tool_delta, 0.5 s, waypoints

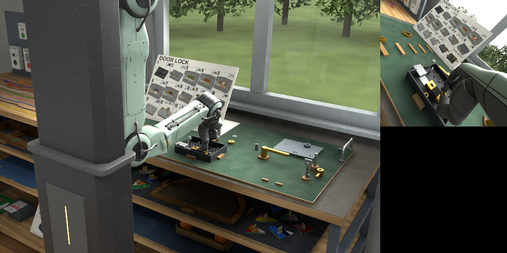R 69 692 1527, 0 100 8, 19 -8 98, 2, tips 23 40 128, 25 69 131, 8 54 76, -13 52 67. Base. Camera 735, 0 37 93, 100 -1 0

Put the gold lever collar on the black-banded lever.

R500500504500500500498t502510496i501489493m500500500r500500500 B500500500
